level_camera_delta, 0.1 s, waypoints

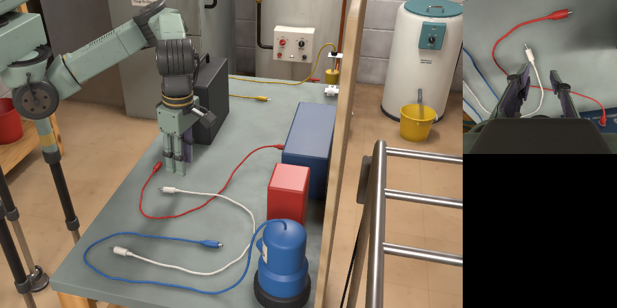R -122 612 878, -3 100 1, 47 0 88, 38. Base. Camera 694, -1 56 83, 100 2 0

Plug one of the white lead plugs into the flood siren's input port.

R483501492500474500500 B500500500
